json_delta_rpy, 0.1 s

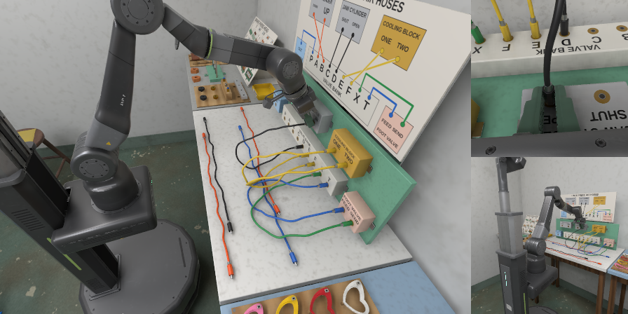R 719 -96 993, 50 -6 -86, 13 99 0, 12. Base. Camera 278 -635 1439, 24 70 -68, 94 -33 0

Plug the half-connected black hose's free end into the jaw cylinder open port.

{"arm": {"grip": 0.23}}
